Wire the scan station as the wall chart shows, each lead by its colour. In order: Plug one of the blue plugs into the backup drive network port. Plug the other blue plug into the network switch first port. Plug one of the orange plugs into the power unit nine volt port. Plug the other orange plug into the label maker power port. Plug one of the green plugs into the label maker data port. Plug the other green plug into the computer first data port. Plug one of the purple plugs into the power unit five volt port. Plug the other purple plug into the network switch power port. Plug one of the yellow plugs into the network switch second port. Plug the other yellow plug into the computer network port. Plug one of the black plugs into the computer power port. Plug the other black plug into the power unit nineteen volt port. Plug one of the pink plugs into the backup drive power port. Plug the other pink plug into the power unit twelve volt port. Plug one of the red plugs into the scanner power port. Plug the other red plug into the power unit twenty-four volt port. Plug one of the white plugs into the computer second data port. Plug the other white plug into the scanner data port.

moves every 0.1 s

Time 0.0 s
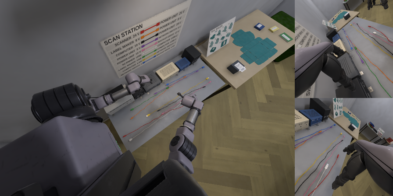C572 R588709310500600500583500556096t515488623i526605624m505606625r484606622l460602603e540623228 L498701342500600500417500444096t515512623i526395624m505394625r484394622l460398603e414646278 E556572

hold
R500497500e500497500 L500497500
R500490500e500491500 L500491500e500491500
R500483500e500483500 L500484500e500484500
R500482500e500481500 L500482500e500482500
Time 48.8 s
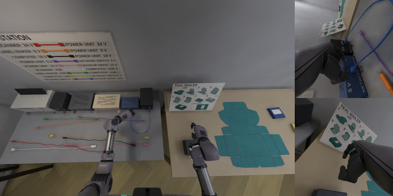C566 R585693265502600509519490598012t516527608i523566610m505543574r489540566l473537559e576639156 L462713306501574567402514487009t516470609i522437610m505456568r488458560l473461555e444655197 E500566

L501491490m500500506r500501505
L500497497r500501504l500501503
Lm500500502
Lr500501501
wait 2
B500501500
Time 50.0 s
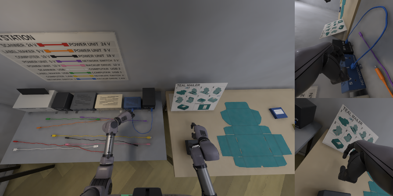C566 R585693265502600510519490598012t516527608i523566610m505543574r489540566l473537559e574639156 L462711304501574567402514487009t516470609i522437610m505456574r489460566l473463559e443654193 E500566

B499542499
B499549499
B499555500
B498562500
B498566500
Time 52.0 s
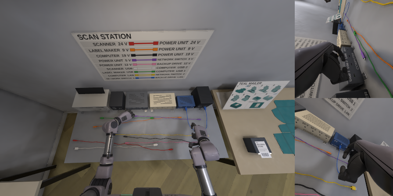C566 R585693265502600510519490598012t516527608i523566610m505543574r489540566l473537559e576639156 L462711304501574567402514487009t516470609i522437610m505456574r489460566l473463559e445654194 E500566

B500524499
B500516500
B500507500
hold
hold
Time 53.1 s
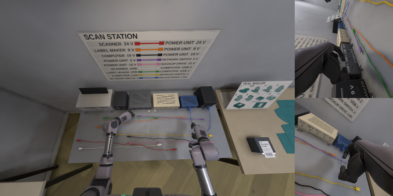C566 R585693265502600510519490598012t516527608i523566610m505543574r489540566l473537559e576639157 L462711304501574567402514486009t516470609i522437610m505456574r489460566l473463559e445654193 E500566

R516519530499500494500t500501500i500498500 L480501486495485499500
R517524538499501490500t500502499i500498499 L474501488494481498500
R512528546498502483500t501504499i500496498m500500498r500500498l500500498 L468501489494477498500
R504530549497502477500t500499500i500500501m500501500r500500501l500500501 L464501490493474497500
R491528543496502473500t500498501i500501501m500500501r500500501l500500501 L462501490493473496500
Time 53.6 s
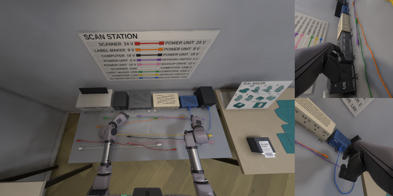C566 R593706285525597506519489598006t516531607i522562609m505543573r489540565l473537558e567651179 L447712296482582555414514451010t516471609i522436610m505456574r489460566l473463559e444653183 E500566

R482524536496503471500r500500501 L461502490493472495500
R478522526497502474500i500501500 L461502490494473495500
R481521521498501478500 L462502489495472495500
R487522515499500485500 L461502489496471495500
R492519510499500491500 L459502488497471496500
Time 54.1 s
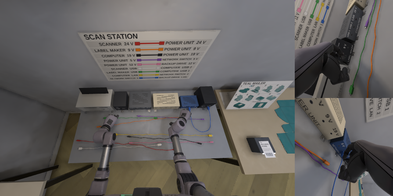C566 R586717299561579500518487598010t516529608i522564610m505543575r489540566l473537560e551654199 L426713290469589533449514415010t516471609i522436610m505456574r489460566l473463559e440651178 E500566

R496513504500500496500 L456503486499471499500
L456503484500472502500
R501501499500500500500 L457504482501474508500
L459505481501477513500
L463508482501480515500
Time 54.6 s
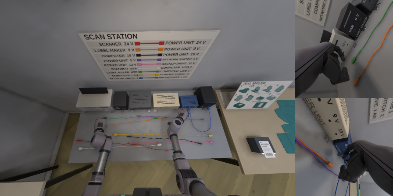C566 R585720300564577499517487598010t516529608i522564610m505543575r489540566l473537560e551654202 L403714281451586515493513401010t516471609i522436610m505456574r489460566l473463559e433649175 E500566

L470511485501484514500
L479514490500489511500
L488516494500494507500
L495511498
L498504499
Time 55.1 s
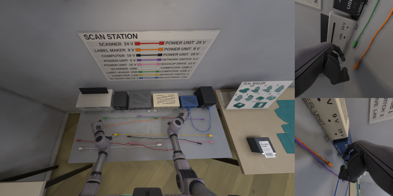C566 R586720300564577499517487598010t516529608i522564610m505543575r489540566l473537560e551654202 L393720276436577506507513401010t516471609i522436610m505456574r489460566l473463559e430650178 E500566

hold
hold
hold
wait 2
R501507500 L498504502500497500500
R503514500 L497509503500493500500
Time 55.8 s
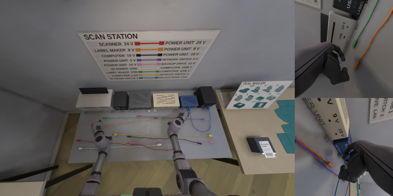C566 R586720300564577499517487598010t516529608i522564610m505543575r489540566l473537560e551654202 L393720276436577506507514401010t516471609i522436610m505456574r489460566l473463559e430650178 E500566

R505518501 L496513504500491500500
R505519501 L496515504499490500500
R503519500 L495518504499490500500
R502517500 L495520504500491500500
R501513500 L496519503500493500500
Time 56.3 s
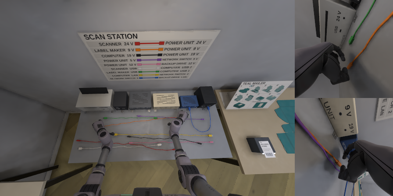C566 R588730300564577499517487598010t516529608i522564610m505543575r489540566l473537560e554654207 L390729278436577494525513404010t516471609i522436610m505456574r489460566l473463559e433653188 E500566

R500509500t500502500i500498500 L498516502500495500500
R500505503 L499513501
R500501507500499500500t500504499i500496499m500500498r500500498l500500499 L499509500500499500500
R500500508t500502500i500498500m500501500r500500499l500501500
R500500507t500501499i500498499m500500499l500500499
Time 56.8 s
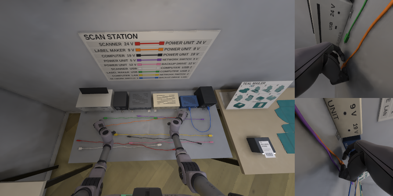C566 R587733302564577500516487598005t516532608i522561609m505543574r489540565l473538559e555654211 L389734279436577491529514405009t515471608i522437609m505456574r489460566l473463559e434653194 E500566

Rt500504498i499496498m500500498r500500498l500500498 L501503498
R500500501t500500501i500501500m500500501r500500501l500500501
R498501499i500502501m500500501l500500501
R495502499 Li500498502
R495504500t500499500
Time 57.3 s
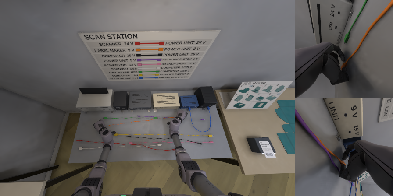C566 R586733303564577500516487598005t516532609i522561609m505544574r489540566l473538559e555654212 L389734279436577491529514405009t515471608i522437609m505456574r489460566l473463559e434653194 E500566

R498505500 Li500497502
Lt502501501
hold
Rt500502500i500499501 Lt501499501i500500502
Rt500505500i499496501 Lt501495500i500504501
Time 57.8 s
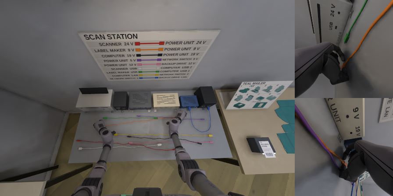C566 R586734303564577500516486598005t515532608i522561609m505544574r489540566l473538559e554654213 L389734279436577491529514405009t515471608i522437609m505456574r489460566l473463559e434653194 E500566

hold
Rt500504500i499496500 Li500504500
Rt501499500i500499500 Lt500498500i500504500
Rt501503498i500496498m500500499r500500499l500500499 Lt500498500i500504500
Rt501506497i499493497m500500497r500500497l500500497 Lt500497500i500504501
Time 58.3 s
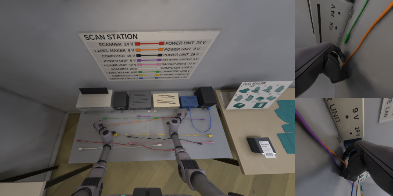C566 R586734303564577500516486598001t515535608i522558609m505544574r489540566l473538559e554654213 L389734279436577492529514405002t516466608i522442609m505456574r489460566l473463559e434654194 E500566

Rt501507497i499493497 Lt500500499i500500501
Rm500500497r500500497l500500498 Lt501498498i500502499m500500498r500500498l500500499
Rm500500497r500500497l500500498 Lt501495497i500505497m500500497r500500497l500500497
Rm500500497l500500498 L500503496t501494497m500500497r500500497
R500498497i499493496m500500497r500500497l500500498 L500499497t501494498i500506498m500500497r500500497l500500497
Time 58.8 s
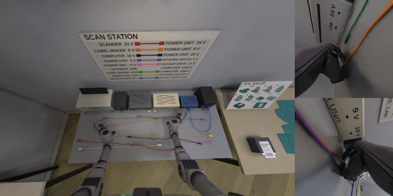C566 R586734303564577500516486598000t515536608i522557609m505544569r489540561l473538555e554654213 L389734279436577492529514405000t516465607i522443608m505456571r489460563l473463557e434654194 E500566

R500494497 L500495497m500500497r500500497l500500498
Ri499494497m500500497r500501497l500501498 L500495497t501495499m500500497r500500497l500500498
R500497500t501503499i500496498m500500497l500501498 L500496500t501498500i500503499m500500497r500500497l500500498
Rt501502499m500501498r500501499 Li500502499m500500497r500499498l500499498
Ri500497498r500501500l500501500
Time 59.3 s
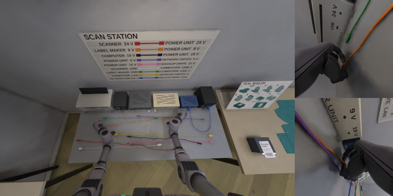C566 R586732303564577500516487598000t515536608i522557609m505544564r488541557l473539552e554654211 L389732278437577491529513405000t516465608i522443609m505456566r489460559l473462554e434653192 E500566

R500499500t501504499i500496498m500500501r500501501 L501499500t501497498i500503498r500498500l500499500
R500491499500499501500t501508497i499492496 L502492500500501499500t501493496i500507496l500499500
R500482497500498503500t502512495i499489494 L506485500500502498500t501489495i499510494m500499499r500499499l500499499
R501475493501494507500m500501499r500501499l500500499 L517479497501505495500m500499498r500499498
R502472490501488511500i499489493m500501498r500501498 L529478495502509492500i499511494l500499498
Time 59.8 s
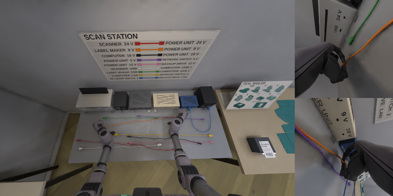C566 R585726302560580502513487598000t515536608i522557610m505544565r488542558l472539552e554655204 L392727278439579493527513404000t515464608i522443609m505455564r488458557l472461552e435653187 E500566

R502474489501483513500t502512494i499487492l500501499 L542481494503514489500
R498480491500479513500t503515491i499484489l500501499 L550486494503517487500t503488495i499513493m500500499r500500499
R492488496500476510500t504518490i499482487m500500499 L548491500502521488500t504486493i499515490
R487491501500472506500t505520488i499480485 L545492507501525491500t505483491i499517488
R484495504501471501500t505522486i498478483 L536494512501526496500t505480489i499519486
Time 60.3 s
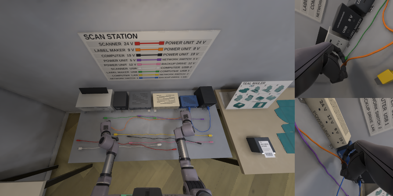C566 R583718299541589520483486598000t514537608i522557610m505545563r488543556l472540551e558654190 L414721277455589511501513401000t514464608i522444610m505455563r488457556l472460551e443650174 E500566

R482496506501471499500t506523485i498477481r500500499 L530495516501526499500t505478487i498521483
R482498506501471498500 L526496517501527501500t506476485i498523481
R481499506502471498500i498477482 L524496519502527502500
R480499507503470498500 L523496519502528503500
R479499508503470498500 L522497520502528503500
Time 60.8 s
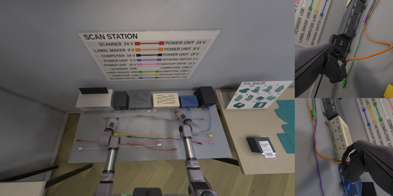C566 R572716303527587542433485573000t511539606i522555609m505545563r488543555l472540551e565654190 L430718287466588534452515413000t513463608i522443610m505455563r488457556l472460551e447651177 E500566

R479499508503470498500t509522487i498478482 L521497521502529503500
R479500508504470498500 L520497522503530503500
R481501507505472499500 L519496521504529502500
R483501507505475499500 L518497521504529502500
R487501506503480500500 L516498520504526502500
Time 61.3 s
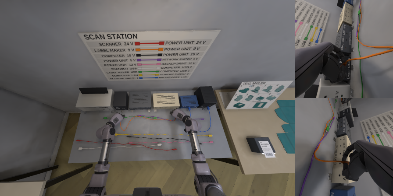C566 R561715307506581558407484532000t511539606i522555609m505545563r488543555l472540551e573653198 L442716299483583552416515448000t513463608i522443610m505455563r488457556l472460551e438653187 E500566

R490501505502484500500 L513498518504524501500
R494501502501490500500 L510499513502518500500
Rt510520488i498479483 L506500509501514500500
Rt510516492i499482487m500500499l500500499 L504500506501509500500t508479488i499522482
R501501500t509512495i499486491m500501498r500501499l500501498 Lt508483491i499518486m500499499r500499499l500499499
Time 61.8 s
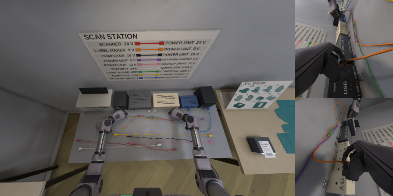C566 R558715309497580560403484517000t511539606i522555609m505545562r488543555l472540551e574653202 L447715306499580560404516476000t513463608i522443610m505455563r488457556l472460551e433654197 E500566

Rt509510496i499488492m500501499l500500499 Lt507488494i499514489m500499498r500499498
Lt505490495i499512491r500499499
Rm500499501r500500501l500500501 Lm500501500
Lr500500501
hold
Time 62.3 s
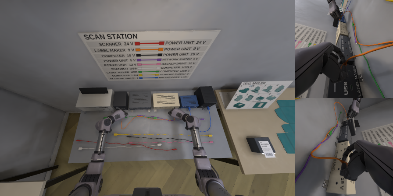C566 R558715309497580560403484517000t515537608i522556610m505545562r488544555l472541550e575653203 L447715306499580560404516477000t516465609i522444609m505455561r488456555l472459550e432654198 E500566

hold
R500508500500499500500 L499507500502501500500
R500516501 L499515500505502501500
R500522502500499500500 L499521501506503501500
R501524503500499500500 L499522502507503501500
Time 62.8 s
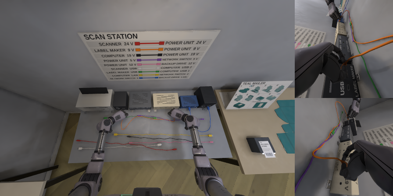C566 R558721309496580560403484516000t515537608i522556610m505545562r488544556l472541550e574653206 L447720306500577564403517480000t516465609i522444609m505455562r488456555l472459550e432654199 E500566

R501523505500499500500 L499519504506503500500
R500518507t504513493i499486490r500499500 L499515505505502500500t503487494i499513491m500500501r500501500l500501501
R499511508500499500500t505516492i499484489 L500509507503502500500t503489495i499512492
R500506508t504512494i499487491 L500506507502501500500
R500501507 L500501507
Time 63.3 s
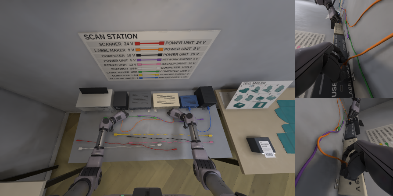C566 R558729312495580560402484514000t515537608i522556610m505545562r488543556l472541550e573652214 L447726309503572570403518485000t516465609i522444609m505455563r488457555l472460551e430653205 E500566

R500499505 L499500505
R499499504 L499499505
R500498504 L500499505
R500497504 L500498504
R500495502t504513493
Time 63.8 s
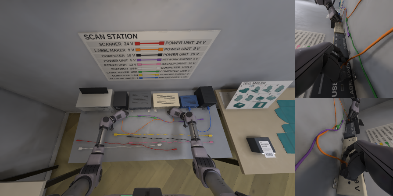C566 R558728315495580560402484514000t516536608i522556610m505545562r488543556l472541550e573652216 L447726312503571570403518485000t516465609i522444609m505455563r488457555l472460551e430653208 E500566

R500495502t504513494 L499498502
R500495502 L500497502t502487494i499513491
R500495502t505516492i499484489 L500497502t503485492i499515489
R500495502t505518490i499482487 L500497502t504482491i499517488
R500496503t505521488i498480485 L499498503t504480489i499519486
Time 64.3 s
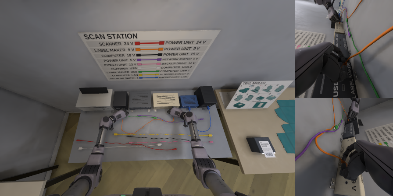C566 R558726314495580559402484514000t515536608i522556610m505545562r488543556l472541550e573652215 L447725312503572570403518485000t516465609i522444609m505455563r488457555l472460551e430653207 E500566

Rt506523486i499478482 Lt504477487i498521484
R500497504t506525484i498476480 L499498504t505475484i499522481
R500497505
Lt505476485
hold
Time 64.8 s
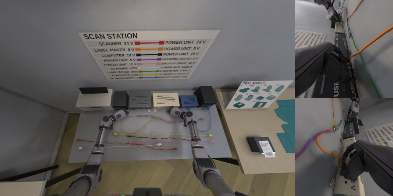C566 R558726315495580559402484514000t514537608i522556610m505545562r488543556l472541550e573652215 L447725312503572570403518485000t516464609i522444609m505455563r488457555l472460551e430653208 E500566

hold
hold
hold
R498497511 L499497512
R497496518 L499496519
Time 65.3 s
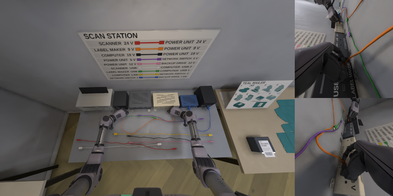C566 R558726316495581559402484514000t514537608i522556610m505545562r488543556l472541550e573652216 L447725313503572569403518485000t516465609i522444609m505455563r488457555l472460551e430653209 E500566

R497495519 L499495520504500501500
R498494518 L499495518507500501500
L499496515506500500500
Lt503475484i498521485
hold
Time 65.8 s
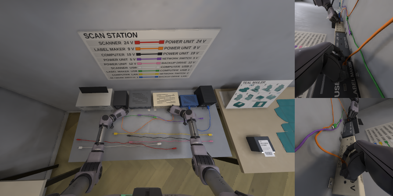C566 R558726317495581559402484514000t515536608i522556610m505545562r488543556l472541550e572651219 L447725315503568573403519486000t516465608i522444608m505455563r488457555l472460551e430653211 E500566

hold
R499495510 L498497510
R499496507 L498498507
R499497504 L499499504
R499498501t505519489i498481485 L499499502t503480489i499517489
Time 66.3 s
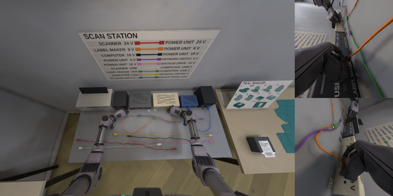C566 R558726317495580559402484514000t515536608i522556610m505545562r488543556l472541550e573652218 L447725314503568574403519487000t515464609i522444609m505455563r488457555l472460551e430653210 E500566

R499498502t502507497i500493496 Lt501493497i499506497
R499498503t500499500i500501500 L499500503t500501500i500500499
L499500504i500499500
Rt500499500i500501500 Lt500502500i500499500
Rt500499500i500501500 Li500499500
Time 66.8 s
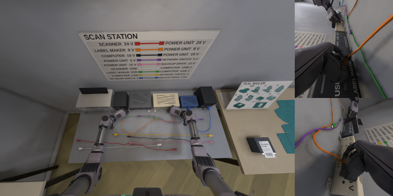C566 R558725317495580560402484514001t515535608i522558611m505545562r488543556l472541550e573652217 L447725315503567574403519487002t515466609i522442609m505455563r488457555l472460551e430653209 E500566

R499500499t500497500i500503500 L500499500t501503500i500498500
R500492496t500496500i500503500 L500494498t500502500
R500483492 L500488495t500501500
R501474484t500499500i500502500m500499504r500498504l500498503 L500482489i500499500m500501505r500502504l500501504
R500471477t500501500i500501499m500498507r500499505l500499504 L501478484m500502507r500501505l501502505
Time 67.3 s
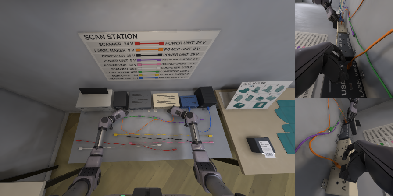C566 R558717313495580560402484514006t515531608i522561610m505544564r488542558l472540552e574653211 L447719312503568574403519487005t516468609i522440609m505456566r488459558l473461553e429653205 E500566

R501475476t501501500i500500499m500498508r500499505l500499504 L501477480501500500500m500502507r500500507l501502506
R501483481m500500506r500499506l500499505 L501479479m500500506r500501506l500501504
R500490490m500501505 L501484482m500499504l500500503
Rr500499504l500499503 L500489487m500499503r500501503
R500500500l500499502 L500494493
